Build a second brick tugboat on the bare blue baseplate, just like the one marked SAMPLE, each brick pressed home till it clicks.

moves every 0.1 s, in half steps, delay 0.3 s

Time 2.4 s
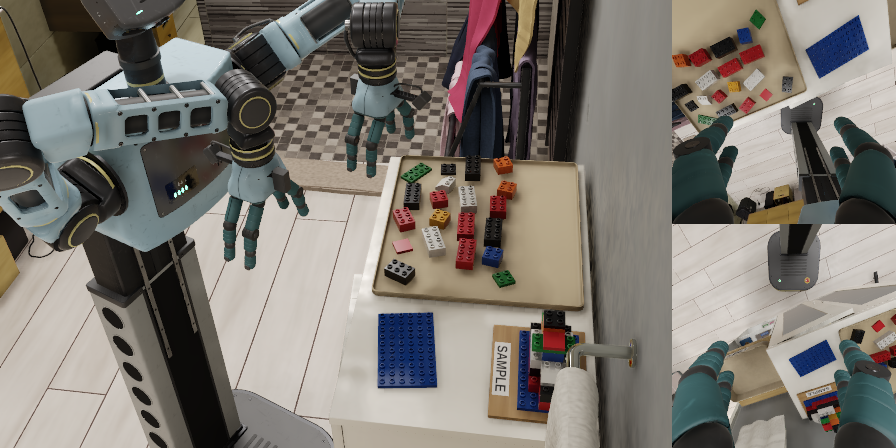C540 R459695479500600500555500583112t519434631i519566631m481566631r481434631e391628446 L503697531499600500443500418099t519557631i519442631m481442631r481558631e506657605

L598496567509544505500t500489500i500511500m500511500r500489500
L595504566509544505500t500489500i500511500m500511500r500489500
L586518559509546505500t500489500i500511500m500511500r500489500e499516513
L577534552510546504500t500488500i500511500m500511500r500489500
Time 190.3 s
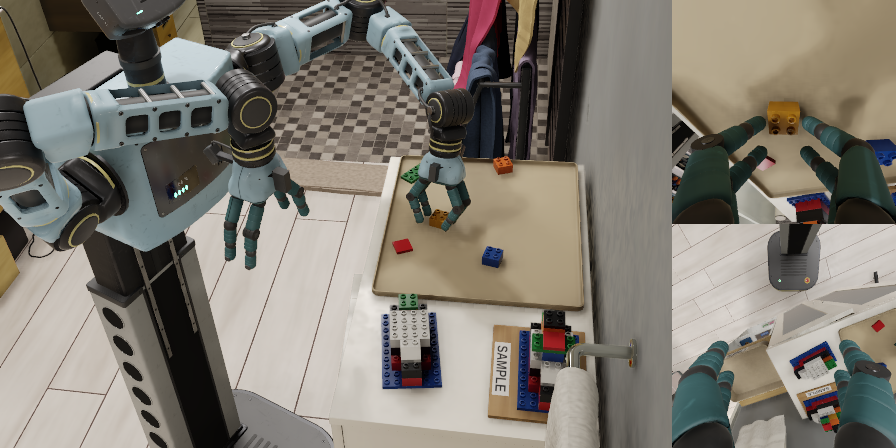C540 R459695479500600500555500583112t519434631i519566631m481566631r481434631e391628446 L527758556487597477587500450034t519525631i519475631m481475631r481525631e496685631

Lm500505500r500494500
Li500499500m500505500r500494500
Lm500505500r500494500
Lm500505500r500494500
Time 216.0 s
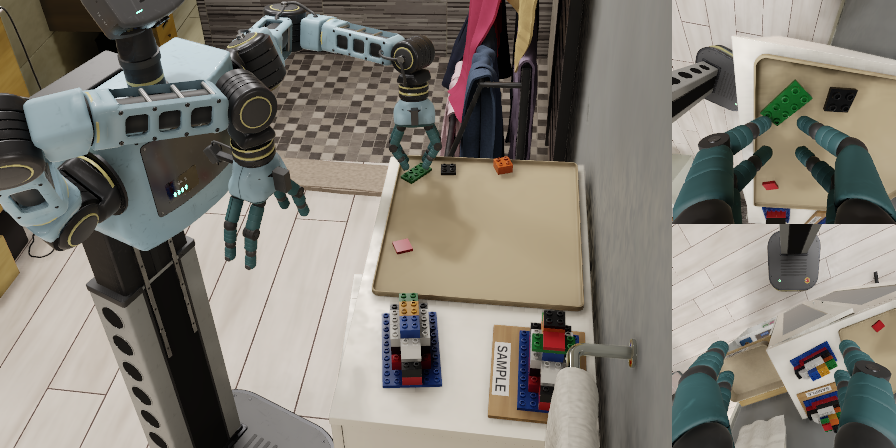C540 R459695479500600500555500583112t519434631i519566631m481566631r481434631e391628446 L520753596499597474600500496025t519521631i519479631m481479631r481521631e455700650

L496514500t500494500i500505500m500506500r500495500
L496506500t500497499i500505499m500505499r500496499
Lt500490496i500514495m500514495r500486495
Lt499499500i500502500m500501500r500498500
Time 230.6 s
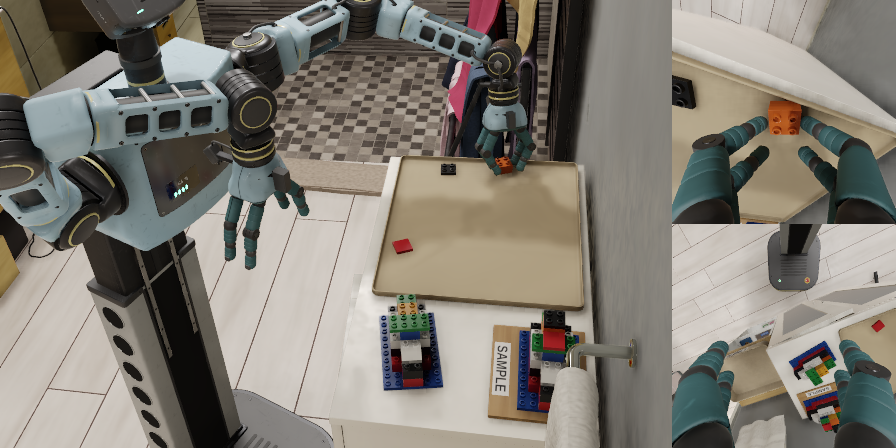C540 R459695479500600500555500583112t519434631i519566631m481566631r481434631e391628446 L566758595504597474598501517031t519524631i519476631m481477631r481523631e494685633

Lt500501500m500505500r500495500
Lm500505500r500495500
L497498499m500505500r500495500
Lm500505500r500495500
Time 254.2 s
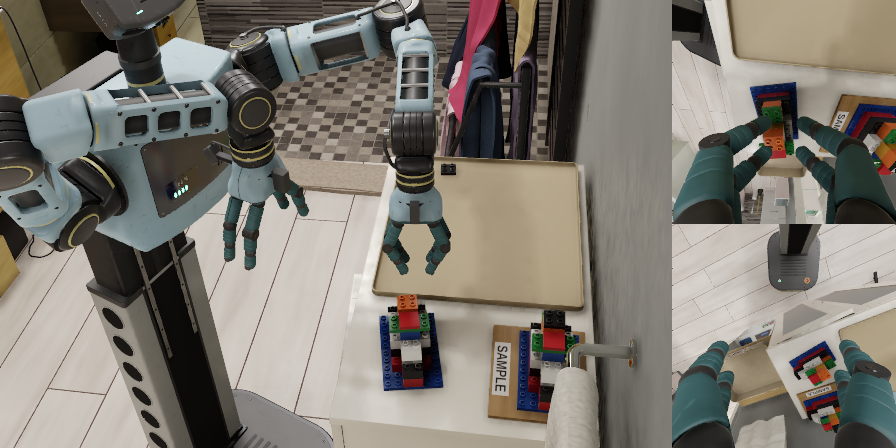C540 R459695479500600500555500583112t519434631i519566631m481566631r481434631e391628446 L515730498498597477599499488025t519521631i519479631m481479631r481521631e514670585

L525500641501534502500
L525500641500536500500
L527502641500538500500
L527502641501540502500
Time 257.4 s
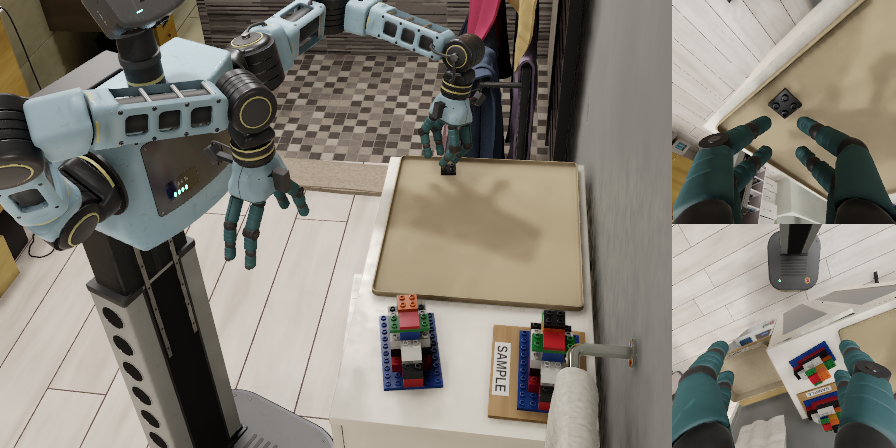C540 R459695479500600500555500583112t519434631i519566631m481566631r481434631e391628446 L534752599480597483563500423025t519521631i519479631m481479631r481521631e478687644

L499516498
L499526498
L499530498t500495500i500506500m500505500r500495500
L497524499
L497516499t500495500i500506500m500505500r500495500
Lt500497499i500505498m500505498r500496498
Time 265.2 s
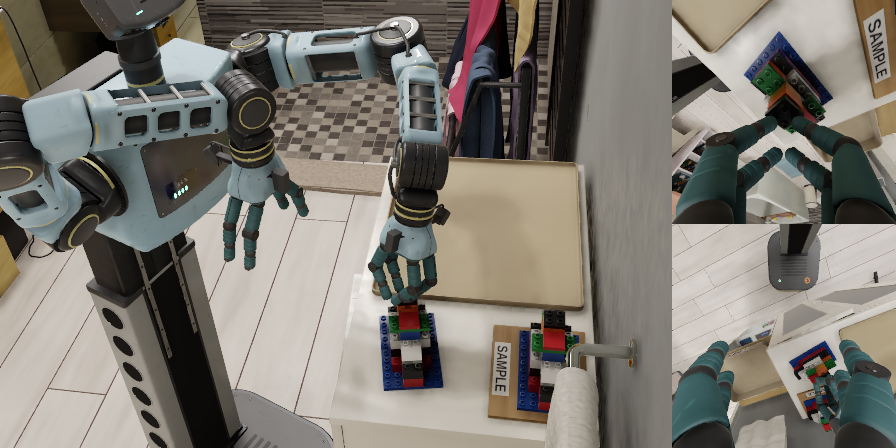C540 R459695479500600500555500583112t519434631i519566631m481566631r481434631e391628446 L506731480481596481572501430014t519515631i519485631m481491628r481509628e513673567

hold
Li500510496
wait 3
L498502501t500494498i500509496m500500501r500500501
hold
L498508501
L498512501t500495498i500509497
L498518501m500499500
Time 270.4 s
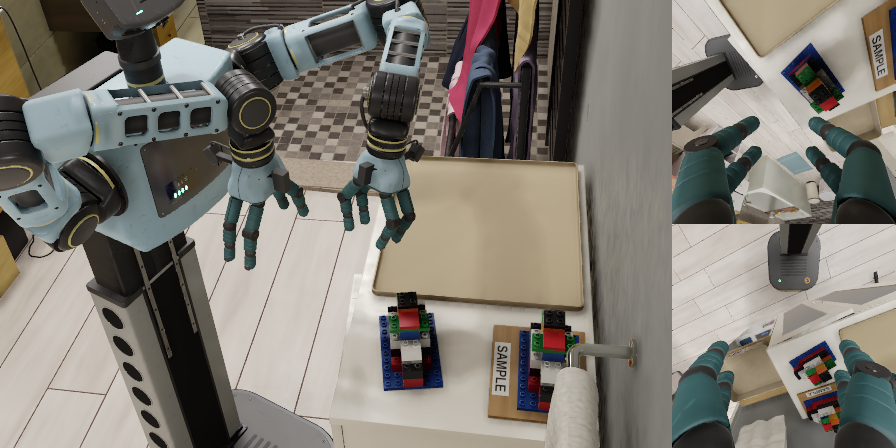C540 R459695479500600500555500583112t519434631i519566631m481566631r481434631e391628446 L497711495481596481572501430050t518533631i519467631m481467631r481533631e512663582

done
